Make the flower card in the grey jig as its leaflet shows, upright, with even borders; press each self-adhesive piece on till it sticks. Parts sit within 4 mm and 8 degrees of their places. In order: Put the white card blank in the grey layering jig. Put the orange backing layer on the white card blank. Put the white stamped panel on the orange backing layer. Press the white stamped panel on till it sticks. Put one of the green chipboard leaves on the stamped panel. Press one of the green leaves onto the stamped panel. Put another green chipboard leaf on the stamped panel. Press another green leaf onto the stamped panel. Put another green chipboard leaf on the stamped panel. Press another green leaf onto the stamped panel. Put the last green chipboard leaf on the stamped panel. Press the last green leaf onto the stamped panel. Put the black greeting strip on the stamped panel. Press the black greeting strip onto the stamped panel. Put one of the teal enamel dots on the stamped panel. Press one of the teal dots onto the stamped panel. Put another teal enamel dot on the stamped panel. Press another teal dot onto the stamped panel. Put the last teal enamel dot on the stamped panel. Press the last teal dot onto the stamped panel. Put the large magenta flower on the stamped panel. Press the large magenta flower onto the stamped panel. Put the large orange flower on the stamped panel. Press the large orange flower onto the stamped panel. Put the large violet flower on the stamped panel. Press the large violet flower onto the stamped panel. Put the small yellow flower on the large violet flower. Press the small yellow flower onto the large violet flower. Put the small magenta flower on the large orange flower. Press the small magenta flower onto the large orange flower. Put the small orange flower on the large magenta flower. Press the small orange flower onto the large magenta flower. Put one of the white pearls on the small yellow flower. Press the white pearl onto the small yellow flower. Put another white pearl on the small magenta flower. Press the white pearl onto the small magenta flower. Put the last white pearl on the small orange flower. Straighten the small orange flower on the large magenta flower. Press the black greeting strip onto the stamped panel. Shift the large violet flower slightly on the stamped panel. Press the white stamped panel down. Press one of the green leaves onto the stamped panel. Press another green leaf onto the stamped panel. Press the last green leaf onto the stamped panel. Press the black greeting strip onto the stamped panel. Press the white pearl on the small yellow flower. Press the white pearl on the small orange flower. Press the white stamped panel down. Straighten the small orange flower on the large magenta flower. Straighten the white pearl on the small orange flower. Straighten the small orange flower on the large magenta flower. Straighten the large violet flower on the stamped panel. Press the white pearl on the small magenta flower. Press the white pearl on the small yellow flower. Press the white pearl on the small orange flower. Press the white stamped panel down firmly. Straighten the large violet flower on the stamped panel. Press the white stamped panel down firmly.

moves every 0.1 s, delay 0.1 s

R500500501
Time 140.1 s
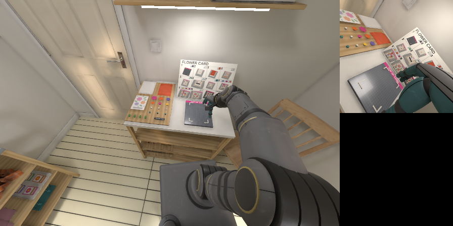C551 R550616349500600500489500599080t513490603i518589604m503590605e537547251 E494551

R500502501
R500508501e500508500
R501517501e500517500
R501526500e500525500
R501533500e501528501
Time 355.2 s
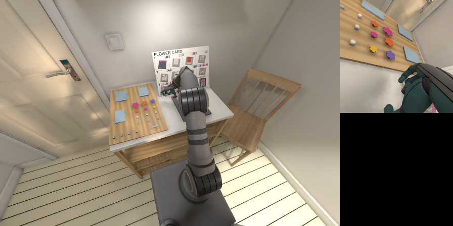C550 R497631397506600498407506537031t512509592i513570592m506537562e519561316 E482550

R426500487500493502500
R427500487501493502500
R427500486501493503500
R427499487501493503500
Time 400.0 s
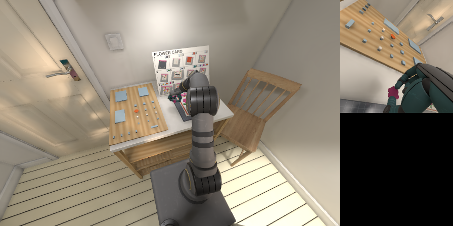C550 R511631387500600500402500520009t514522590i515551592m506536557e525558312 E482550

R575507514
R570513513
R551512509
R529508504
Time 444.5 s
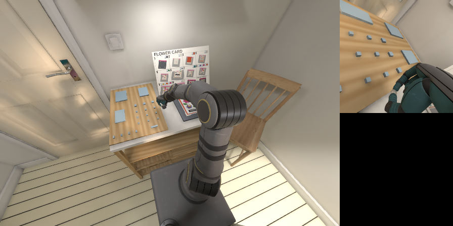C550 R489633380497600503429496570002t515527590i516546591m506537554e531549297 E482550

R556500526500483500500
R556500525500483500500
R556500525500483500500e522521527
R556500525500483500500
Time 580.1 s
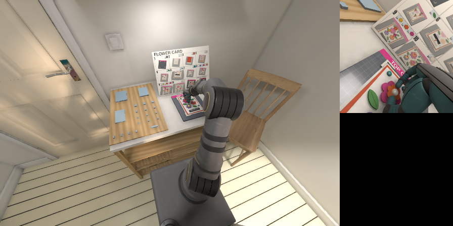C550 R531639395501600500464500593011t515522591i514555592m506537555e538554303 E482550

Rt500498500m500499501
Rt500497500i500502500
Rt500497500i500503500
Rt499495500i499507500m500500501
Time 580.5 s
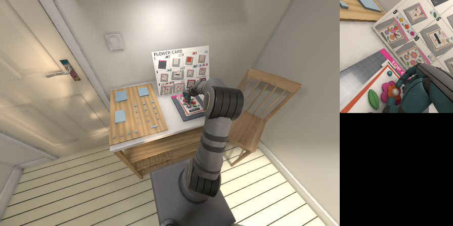C550 R531639395501600500464500593014t515520591i514556592m506536555e538554303 E482550

Rt499497500m500500504
Rm500500505
Rm500500505
R500499500i500500499
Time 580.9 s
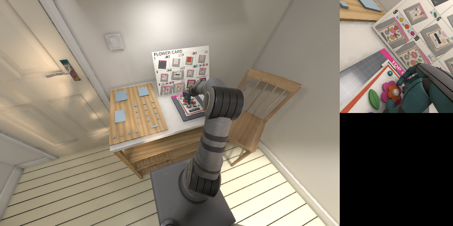C550 R531639395501600500464500593020t514516591i513562592m506536558e538554303 E482550

R500496500m500501502
R500492500
R501489501
R501488501
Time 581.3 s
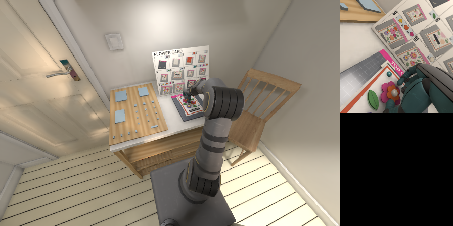C550 R531638395500600500464500593021t514516591i514562591m506537562e538554303 E482550

R500491500
R500494500
hold
hold
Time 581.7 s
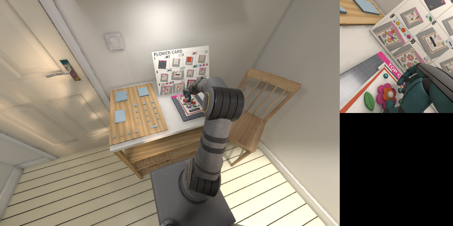C550 R531635395501600500464500593021t514516591i514562591m506537562e537553302 E482550

hold
R501498497500493500500t500498499i500502500
R501496494500486500500
R502497490500480500500
R503498489500476500500
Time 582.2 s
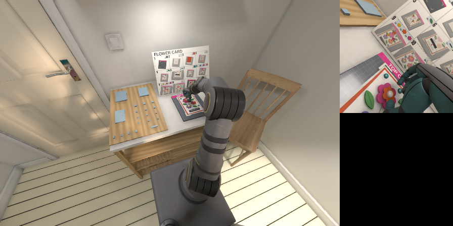C550 R529634397501600500459500591022t514515590i514564591m506537562e536553304 E482550

R503499488500475501500
R503499488500474501500
R503499488500474501500
R503500488499474500500
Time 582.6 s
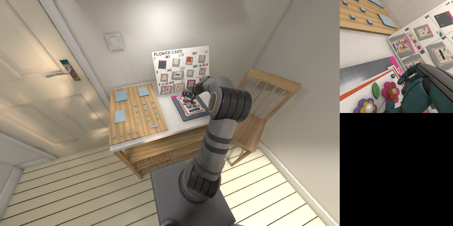C550 R532634391500600500436500577023t514514590i514564591m506537562e542554302 E482550

R503500487499474500500
R503500487499474500500
R503500487500474500500
R503500488500474500500
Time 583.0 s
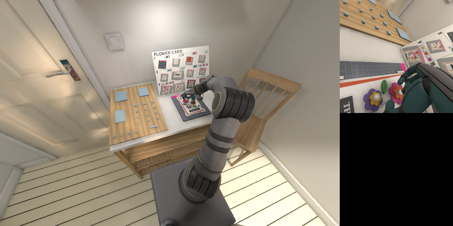C550 R533634387501600500417500556023t514514590i514564591m506537562e545556304 E482550

R503500488500474500500
R503501489499475500500
R502506491499480501500
R502511494499486500500
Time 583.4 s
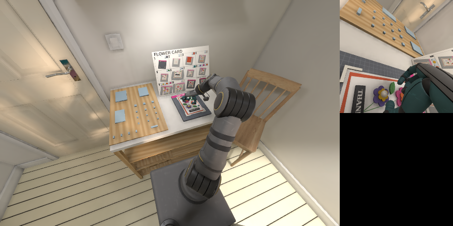C550 R534634383501600500405500531023t514514590i514564591m506537562e548558306 E482550

R501511496
R500507499500497500500
hold
R500501500
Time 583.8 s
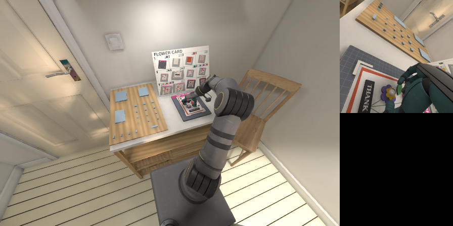C550 R534637381500600500402500519023t514514590i514564591m506537562e549560308 E482550

hold
hold
R500503500
R500506500
R500508500
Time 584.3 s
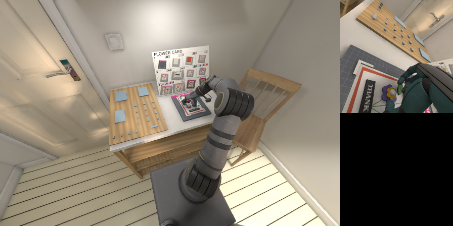C550 R534637381500600500402500519023t514514590i514564591m506537562e549560308 E482550

R500507500
R500505500
hold
hold
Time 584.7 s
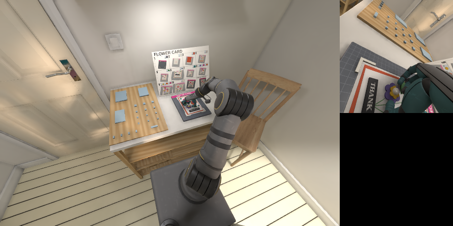C550 R534640381500600500402500519023t514514590i514564591m506537562e550561309 E482550

Rt500501500i500497500
Rt500503500i500495500
Rt500504500
Ri500495500
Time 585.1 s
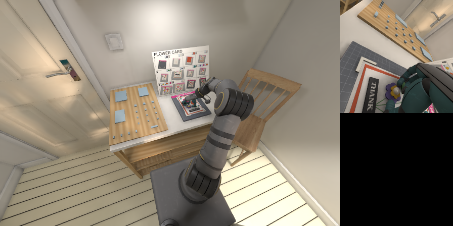C550 R534640381500600500402500519020t514516590i514561591m506537562e550561309 E482550

Rt500503500i500495500
Rt500503500
Rt500499500i500499500
Rt500502499i501497498m500500499
Rt500504499i501495498m500500497
R500499500
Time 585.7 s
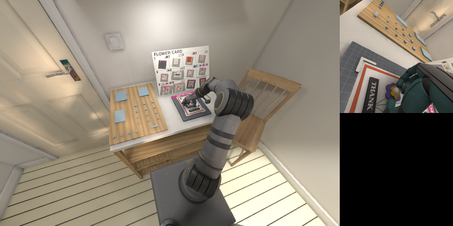C550 R534640381500600500402500519017t514517590i514558592m506537562e550561309 E482550

R500497500t500506499i501494498m500500497
Rm500500497
R500496501t500505498
R500496501m500500497
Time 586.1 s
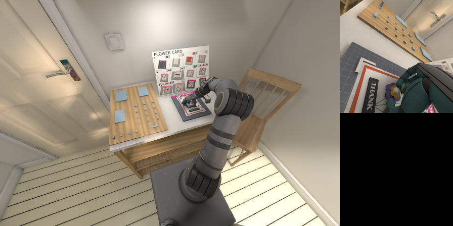C550 R534639381500600500402500519017t514518591i514558592m506537558e550561309 E482550

R500496500
R500497500
Rm500500498
hold
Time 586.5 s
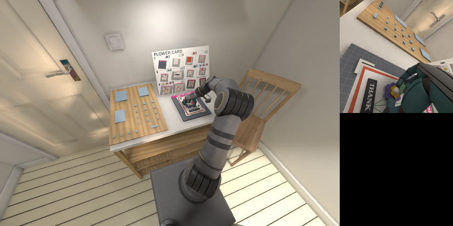C550 R534638381500600500402500519016t514518591i514558592m506537555e549561308 E482550

hold
R500501500500499500500m500501498
R500503500500498500500
R500504500
R500504500
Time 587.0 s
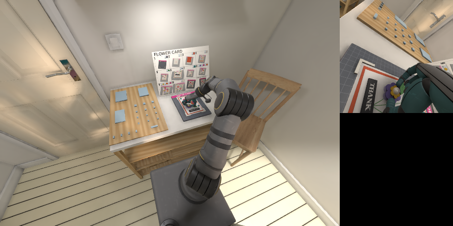C550 R534638381500600500402500518017t514518591i514558592m506538553e550561308 E482550

R500504500
R501504500
R501504500
R500504500
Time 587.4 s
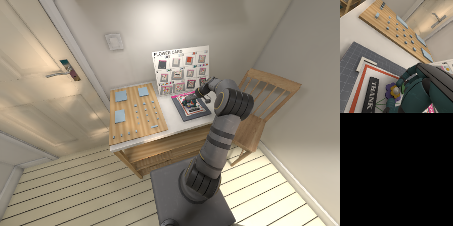C550 R534640381500600500402500517017t514518591i514558592m506538552e550561309 E482550

hold
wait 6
R500502500i500495499m500500501
hold
R500501501
